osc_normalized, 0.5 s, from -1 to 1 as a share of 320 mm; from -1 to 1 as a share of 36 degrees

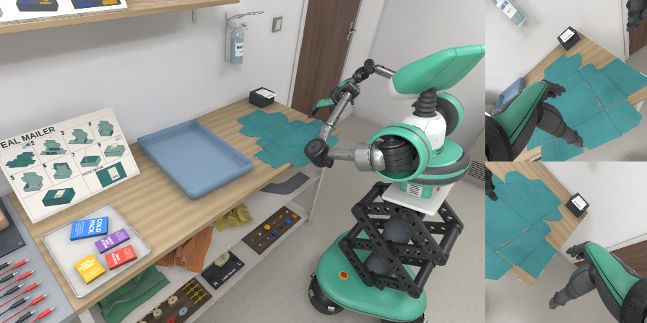R 527 -296 939, -11 -1 -99, 98 15 -11, 96, tips 15 -12 123, 21 106 124, 4 106 125, -13 107 122, -28 104 102. L 498 -61 926, 0 0 -100, -100 0 0, 96, tips 15 12 123, 21 -106 124, 4 -106 125, -13 -107 122, -28 -104 102. Base. Camera -104 1180 1643, 53 -59 -61, -72 -70 5

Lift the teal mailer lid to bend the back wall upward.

[0.096, 0.181, 0.036, -0.019, -0.006, -0.032, -1.00, 0.000, 0.000, 0.000, 0.000, 0.000, 0.000, 0.000, 0.000, 0.000, 0.000, 0.000, 0.000, 0.000, 0.000, 0.000, 0.000, 0.000, 0.000, 0.000, 0.000, 0.000, -1.00, 0.000, 0.000, 0.000, 0.000, 0.000, 0.000, 0.000, 0.000, 0.000, 0.000, 0.000, 0.000, 0.000, 0.000, 0.000, 0.000, 0.000, 0.000]
